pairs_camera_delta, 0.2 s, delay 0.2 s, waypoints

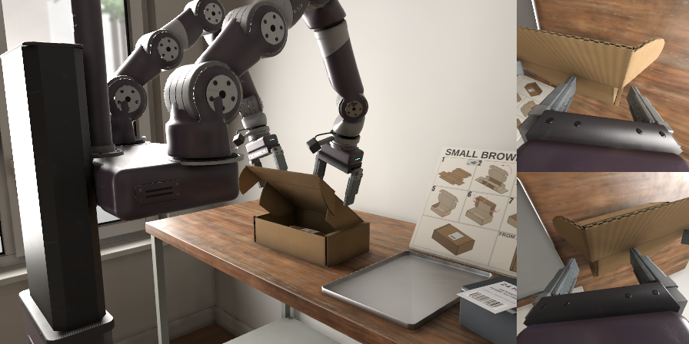R 184 45 1080, -11 88 45, -63 -42 66, 94. L 42 23 1250, 29 96 -4, -57 21 80, 94. Base. Camera 411, -3 -99 -16

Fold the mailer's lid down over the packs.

R: position x=-27 y=+58 z=-11 rotation rx=-11.8 ry=+0.1 rz=-0.9 | L: position x=-28 y=+58 z=-11 rotation rx=+1.7 ry=-2.2 rz=+7.0 | base forward=+0 left=+0 turn_left=+0.0
